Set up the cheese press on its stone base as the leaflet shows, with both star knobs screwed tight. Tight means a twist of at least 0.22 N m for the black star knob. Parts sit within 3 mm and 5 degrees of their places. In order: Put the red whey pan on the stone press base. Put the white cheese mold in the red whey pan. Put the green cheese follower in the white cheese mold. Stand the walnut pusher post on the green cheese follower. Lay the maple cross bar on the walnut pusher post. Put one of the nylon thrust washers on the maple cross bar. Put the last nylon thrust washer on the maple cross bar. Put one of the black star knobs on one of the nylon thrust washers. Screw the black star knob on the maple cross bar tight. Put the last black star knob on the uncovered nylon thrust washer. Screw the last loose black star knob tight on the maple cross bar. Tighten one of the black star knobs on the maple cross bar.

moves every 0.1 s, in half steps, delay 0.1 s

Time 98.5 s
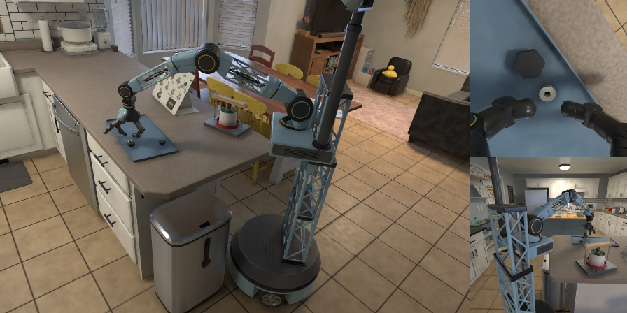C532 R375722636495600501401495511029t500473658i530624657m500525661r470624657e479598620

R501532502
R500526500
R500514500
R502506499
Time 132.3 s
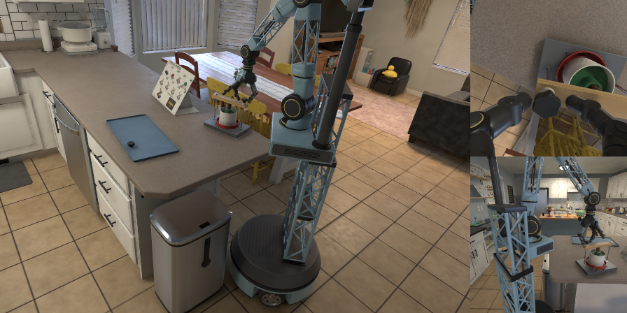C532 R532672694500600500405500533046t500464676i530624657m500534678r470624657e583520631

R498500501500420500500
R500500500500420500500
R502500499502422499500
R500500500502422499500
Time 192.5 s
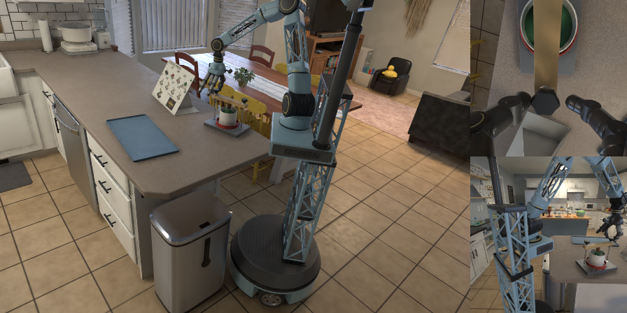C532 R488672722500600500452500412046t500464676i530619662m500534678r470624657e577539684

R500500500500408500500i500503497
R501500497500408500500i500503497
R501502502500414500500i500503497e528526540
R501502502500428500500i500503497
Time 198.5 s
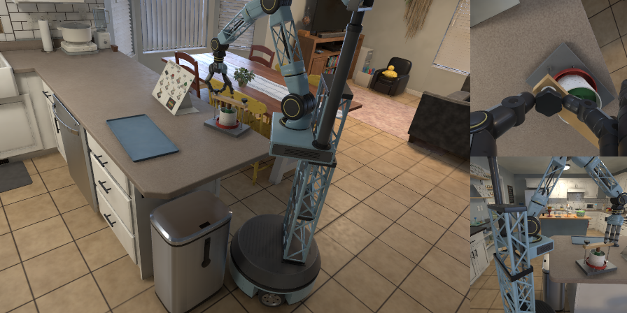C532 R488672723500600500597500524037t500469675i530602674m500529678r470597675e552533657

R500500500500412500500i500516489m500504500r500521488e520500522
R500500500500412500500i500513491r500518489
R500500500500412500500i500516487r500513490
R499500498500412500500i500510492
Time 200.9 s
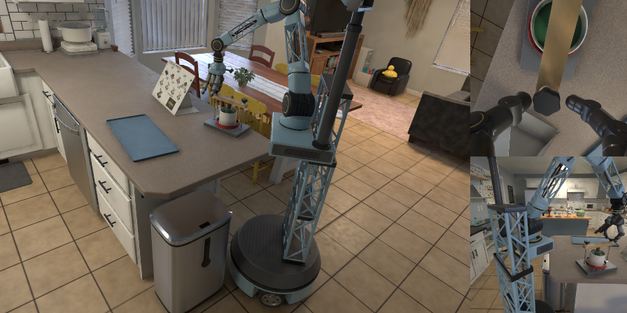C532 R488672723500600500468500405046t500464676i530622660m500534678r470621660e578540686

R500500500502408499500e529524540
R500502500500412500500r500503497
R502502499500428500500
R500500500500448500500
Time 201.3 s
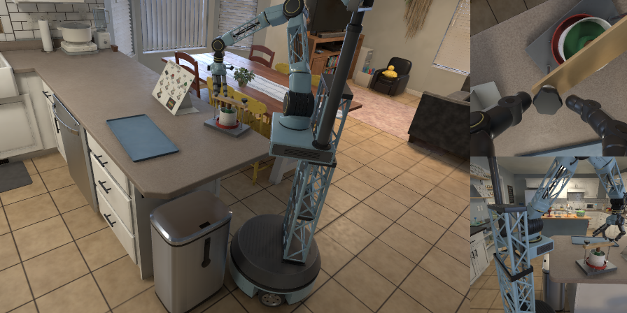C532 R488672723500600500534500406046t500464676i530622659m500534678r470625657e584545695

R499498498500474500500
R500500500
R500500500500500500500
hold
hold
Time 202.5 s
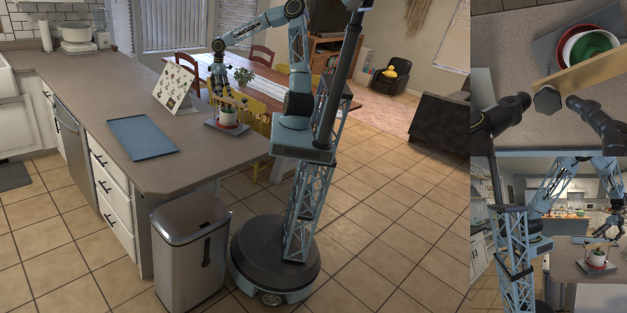C532 R488673723500600500550500413046t500464676i530622659m500534678r470625656e586547698

R500500500500504500500t500506500m500494500
R498498501500506500500t500509500m500491500
R498498501500510500500t500510500i500503497m500490500
R501500502500520500500t500505499i500502498m500492498r500498502
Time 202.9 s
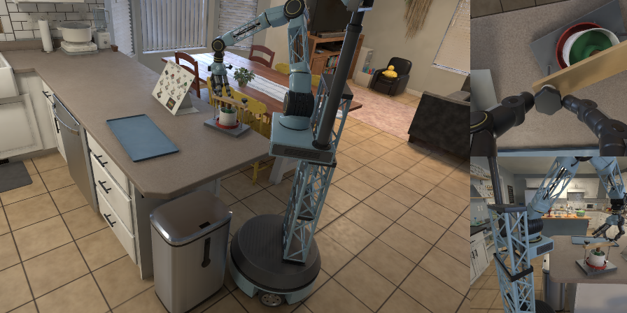C532 R488672723500600500547500412035t500470676i530621660m500528678r470625656e586547697

R500500500500532500500t500511496i500499501m500482493r500493506
R500500500500556500500t500518493i500496503m500471488r500493506
R500500500500580500500t500519492i500493505m500470487r500492506
R499498498500590500500t500521493i500492506m500469487r500492506e477478464
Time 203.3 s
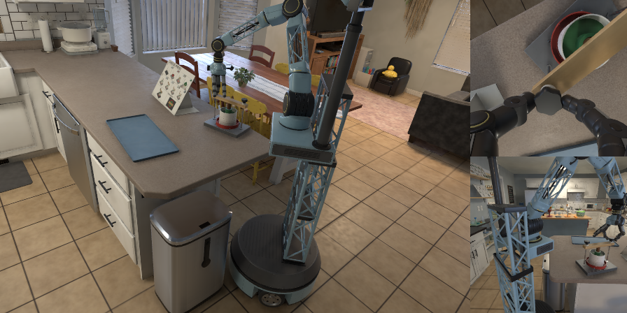C532 R488673723500600500514500401030t500472675i530618663m500526677r470619662e583545694

R499498498501590502500i500492506r500492506
R499498498501590502500i500492505r500492505
R499498498498592501500i500493505r500492505
R499498498498592501500i500495503r500492505
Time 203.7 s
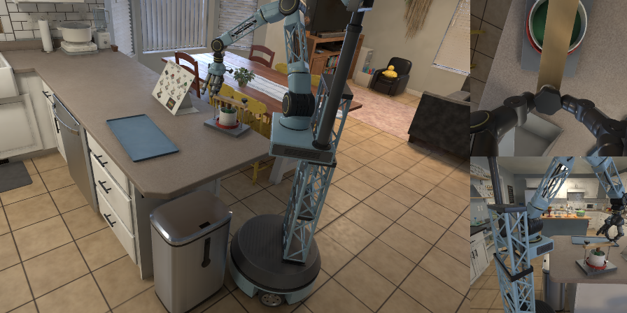C532 R488673723500600500447500415030t500471676i530608670m500525677r470609669e577540686

R499498498500590500500i500496502m500470488r500492505
R498498496500590500500i500499500r500492505e478488474
R498498496498592501500i500498501r500494503
R498498496499592503500i500496502
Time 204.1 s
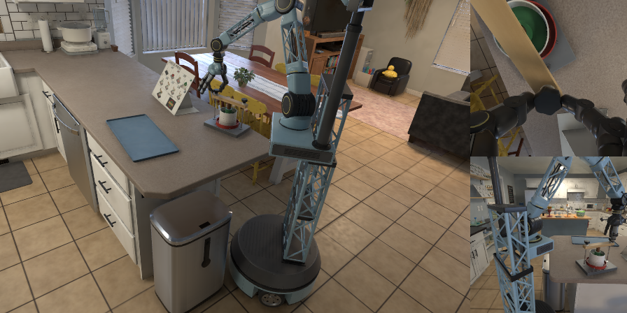C532 R488673724500600500405500469030t500471676i530604672m500525678r470600674e572537679

R498498494501590502500
R496498495500590500500r500497501
R496498495498592501500i500497501
R496498495499592503500e485494480
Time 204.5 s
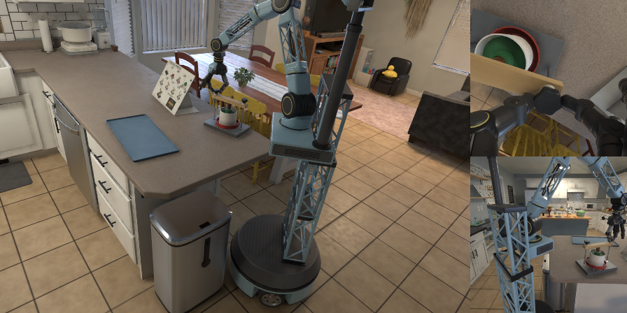C532 R488673724501600500407501538030t500471676i530600674m500525678r470596676e567535673

R496498495501590502500i500497501
R494498496500590500500i500497501
R494498496500592500500
R494498496501592502500
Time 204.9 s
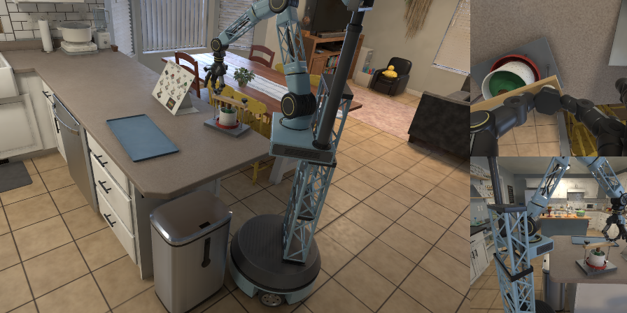C532 R489673724501600500453501588030t500471676i530596676m500525678r470595676e563534669

R494498496501590502500
R493498499501590502500e487498484
R493498499501588502500
R493498499501588502500
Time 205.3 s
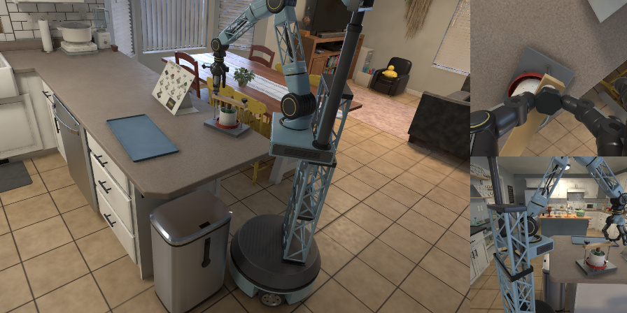C532 R489673723500600500520500598030t500472676i530595676m500525678r470595676e559533664

R493498499500588500500
R494498500500588500500
R494498500501588502500
R494498502501588502500
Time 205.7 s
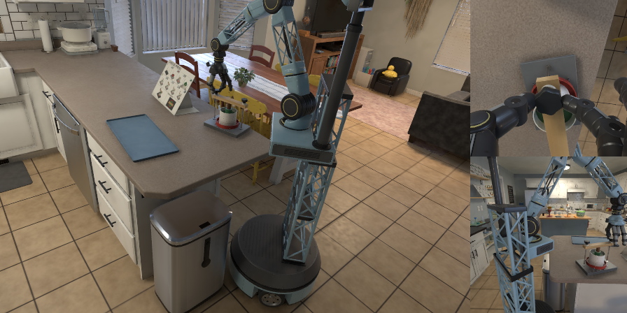C532 R489673723500600500576500565030t500472676i530595676m500526678r470595676e555533660

R496498502501588502500e486500488
R496498502500588500500
R498500501498588501500
R501500502500490500500
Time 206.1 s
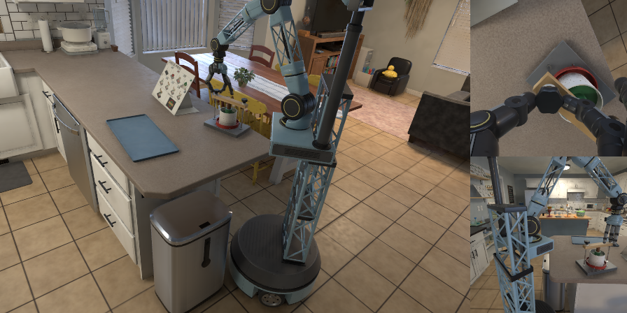C532 R488673722500600500600500504030t500473676i530595676m500526678r470595676e552533657

hold
hold
hold
hold
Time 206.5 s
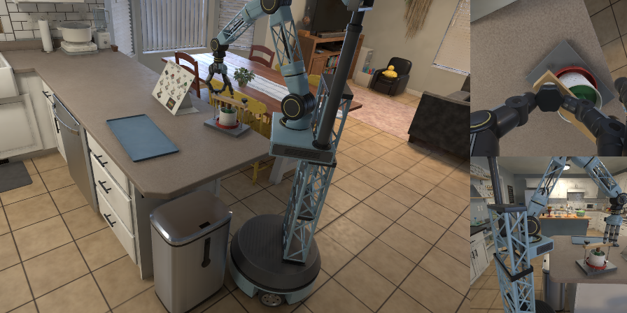C532 R488673721501600500599500516029t500473676i530595676m500525678r470595676e552533656

R501500502500500500500
hold
hold
hold
R500500500500500500500
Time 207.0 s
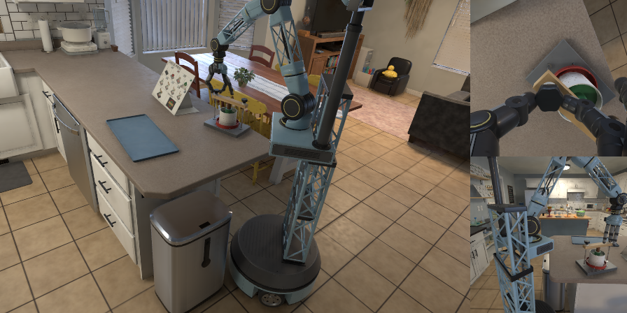C532 R489673721501600499599500515029t500473676i530595676m500525678r470595676e552533656

hold
hold
hold
hold
R500500504500496500500t500510497m500484495
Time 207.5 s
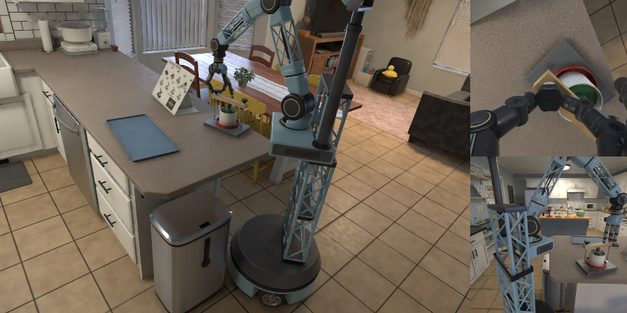C532 R489673721501600499599499514028t500473676i530595676m500525678r470595676e552533656

R499500509501494502500t500499500m500499500
Rm500501500
R500498506
R500494504502498499500t500500499
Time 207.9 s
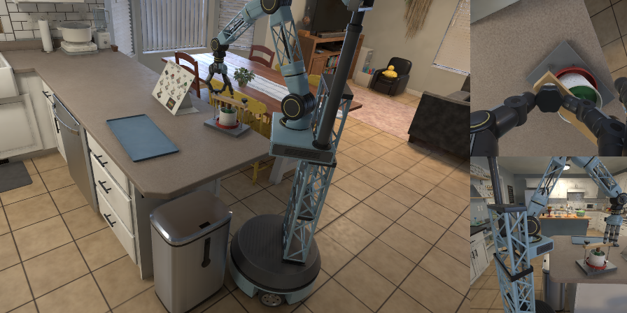C532 R488673722500600500599500516033t500471676i530595676m500528679r470595676e552533656

R501484502t500499500m500500499
R509466496500496500500t500496499i500502499m500504499r500502499
R521454489500492500500t500492500i500515492m500508500r500515492
R551458470500472500500t500489500i500517491m500509500r500520489
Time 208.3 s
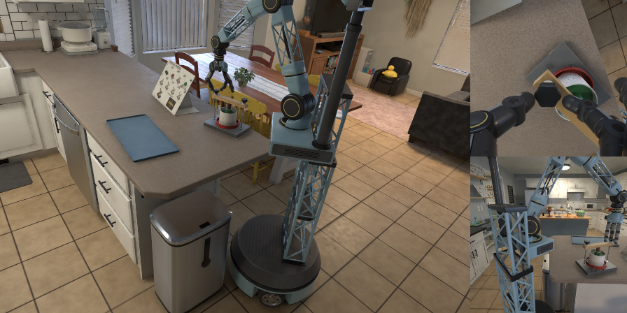C532 R490668722500600500598500519038t500469676i530596675m500530678r470596676e554531655

R576472453500448500500t500492500i500516490r500520488
R594484446500434500500t500496500i500515489r500515489
R598492444499428498500i500513490r500510492
R595498443499428498500
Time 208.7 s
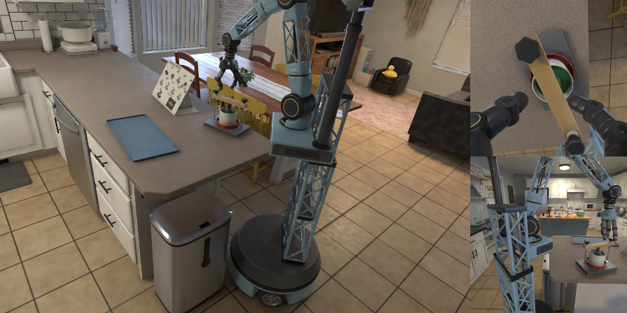C532 R504662713499600501587500550054t500460676i530615665m500537678r470619662e568525645

R594500444499430498500i500505496r500505496
R591508447499438498500
R583522450499448498500
R556538468499468498500r500502498
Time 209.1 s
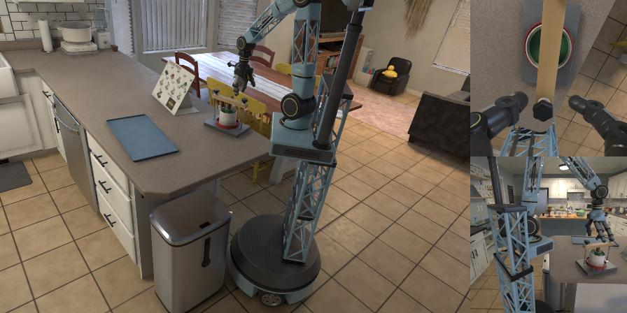C532 R527664700499600501546500589054t500460676i530624657m500538678r470623659e583520633

R526544485499488498500
R507538497
R500526500
R502512499r500503497
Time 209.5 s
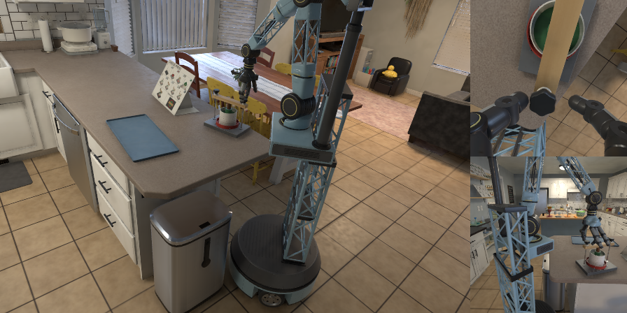C532 R532672697499600500536500593054t500460676i530624657m500538678r470623659e584520632

hold
R500500500
hold
Rt500501500m500499500r500502498
R500500496t500504500m500495500
R501498493500502500500t500508500m500492500
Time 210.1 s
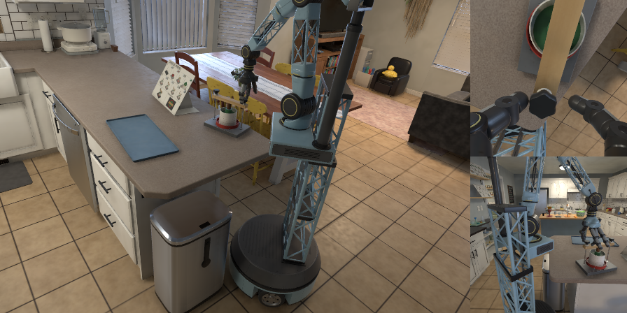C532 R532673696499600500537500593053t500460676i530624657m500537678r470622659e583520633

R501498491t500511500m500490500
R501500491500502500500t500512500m500489500
R500500496500506500500t500501500m500498500
R502500499500510500500t500504498i500496503m500492497r500501499
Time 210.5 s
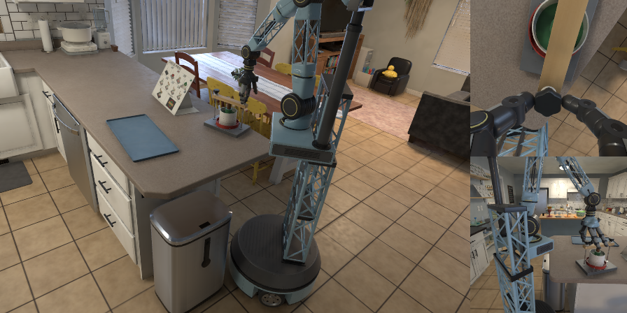C532 R533673695499600500538500592034t500470676i530624657m500527678r470621660e584520632

R502500499500518500500t500511495i500493506m500480492r500497502
R500500500500526500500t500518493i500492506m500472488r500494505
R500498500500538500500i500492506m500474489r500493505
R500498500500546500500t500520494i500492506m500471489r500495504
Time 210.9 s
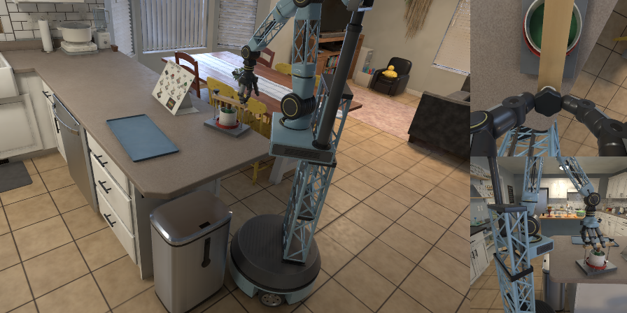C532 R533673694500600501553500585031t500470675i530617663m500525677r470615665e584520632

R500498500500548500500i500492505r500496503
R500498500500546500500i500492505r500499501
R500498500500538500500i500492505r500499500
R500498500500530500500i500492505
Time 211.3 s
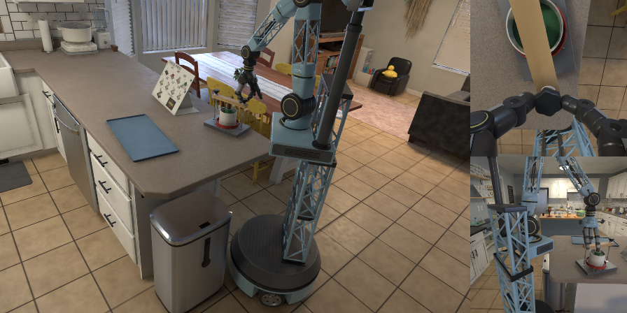C532 R533673694500600501578499562030t500471675i530608669m500525677r470609670e584520632

Ri500492505r500499501
R501498502501506502500i500492504r500495503
hold
Ri500496502r500498501
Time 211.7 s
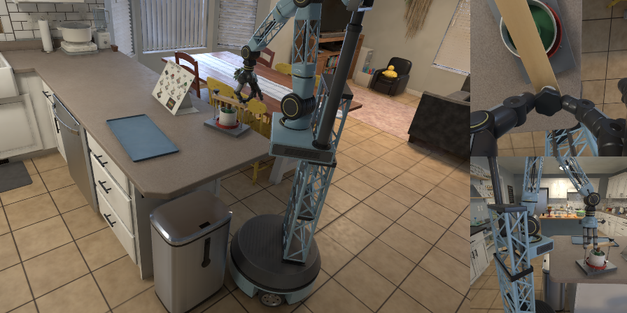C532 R533673694500600501584500555030t500471675i530598675m500525677r470605672e584520632

Rt500516495i500498501m500477492r500499500
Rt500506498i500501500m500491497r500501500
R500500500498504501500t500499500i500502499m500500501r500501500
Rm500501500
R500498500t500499500
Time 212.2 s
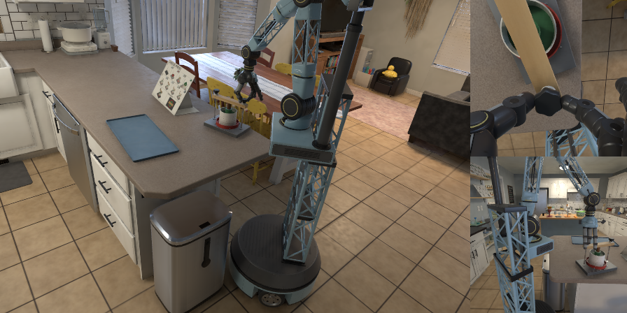C532 R533673694499600501584500554032t500470675i530597676m500526677r470605672e584520632

R500494500m500500499r500501499
R502488499t500498500m500502500
R502472499t500493500i500508496m500507500r500503498
R502456499t500488500i500516490m500511500r500516489
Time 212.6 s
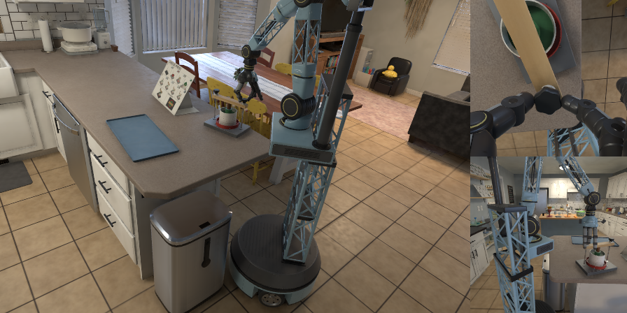C532 R533671694499600500584500554036t500468675i530598675m500527677r470603673e585520631

R504436494t500487500i500516490m500513500r500515490
R510424487t500488500i500516489m500513500
R520422476t500488500i500512492m500512500r500510491
R526428468499498498500i500509493m500510500r500507494
